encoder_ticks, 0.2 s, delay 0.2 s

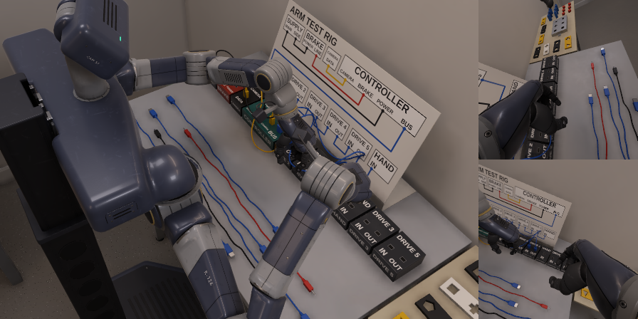R joints 89 81 -46 108 100 -93 25, 385 -339 313, 0 34 -94, 100 1 0, 15, tips 15 26 124, 15 68 125, 7 43 74, -10 41 66, -22 39 60. L joints -3 76 -61 80 69 -86 15, 425 -147 188, -18 8 -98, -45 88 16, 15, tips 15 -26 124, 15 -68 126, 6 -43 73, -10 -40 66, -21 -39 60. Torso joints 537. Base. Camera -115 -774 1117, 35 57 -74, 85 -53 0
3065,2967,1522,3278,3184,988,2337,15,15,26,124,15,68,125,7,43,74,-10,41,66,-22,39,60,2009,2916,1350,2953,2837,1071,2221,15,15,-26,124,15,-68,126,6,-43,73,-10,-40,66,-21,-39,60,537,0,0,2048

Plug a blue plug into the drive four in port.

3065,2967,1522,3278,3184,988,2337,15,15,25,124,15,68,125,7,43,74,-10,41,65,-21,39,60,2024,2885,1349,3052,2816,1028,2476,15,15,-26,125,15,-69,125,6,-43,73,-10,-40,66,-21,-39,60,537,0,0,2048
